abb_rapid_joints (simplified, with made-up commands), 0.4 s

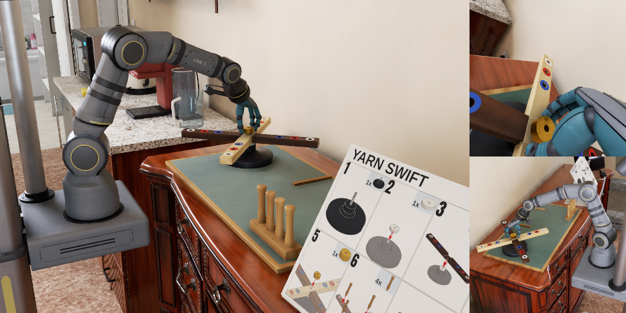R joints 15 18 28 97 3 32 -20, 546 119 111, -1 -2 -100, 89 45 -2, 41, tips 13 13 104, 17 65 105, 3 66 106. Torso joints 592. Base. Camera -118 -1275 565, 38 86 -33, 91 -41 -2
MoveAbsJ [14.7,18.0,27.7,97.3,3.2,31.9,-20.1], v10, fine, tool0;
g_MoveTo 40.5;
Set_thumb [13.0,12.7,104.5];
Set_index [17.5,65.5,105.5];
Set_middle [3.4,66.2,105.6];
Set_torso [591.6];
Set_base [0.0,0.0,0.0];

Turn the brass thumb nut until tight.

MoveAbsJ [26.2,42.4,45.8,69.8,7.2,66.8,-76.1], v300, fine, tool0;
g_MoveTo 41.1;
Set_thumb [12.8,12.8,104.5];
Set_index [17.4,65.5,105.4];
Set_middle [4.2,66.9,105.5];
